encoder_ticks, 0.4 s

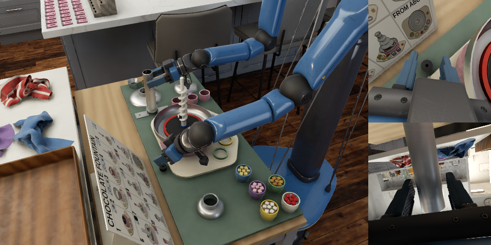R joints -5 -4 99 -31 -27 33, 622 -225 181, 94 -16 -31, 17 99 0, 55. L joints 1 26 59 36 -62 -62, 683 113 85, 42 -51 -75, -77 -64 0, 41. Torso joints 687. Base. Camera 845 814 835, -25 -72 -64, -93 36 -3
1995,2007,3175,1691,1737,2423,55,2064,2349,2722,2462,1341,1341,41,687,0,0,2048

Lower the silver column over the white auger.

1998,2025,3148,1679,1743,2436,15,2064,2349,2721,2462,1342,1340,41,687,0,0,2048
